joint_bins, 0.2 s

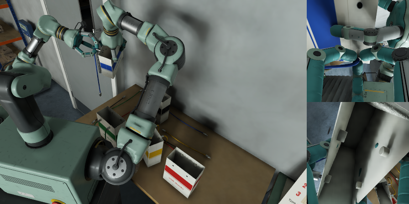R joints 128 17 -97 85 -102 93 -41, 556 -11 1337, 42 18 -89, -10 -96 -24, 67, tips 0 -45 146, 32 23 146, -27 29 145. L joints 80 32 -38 90 -87 89 -50, 515 43 1362, -2 -95 -32, 9 -32 94, 7, tips 0 12 132, 9 -6 132, -10 -6 132. Torso joints 451. Base. Camera -229 -338 1801, 73 11 -68, 20 -98 6

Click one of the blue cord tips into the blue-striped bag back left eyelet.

128 128 128 128 128 128 128 94 128 128 128 128 128 128 128 128 128 128 127 128 128 127 127 129 11 128 128 128 128 128 128 128 128 128 128 128 128 128
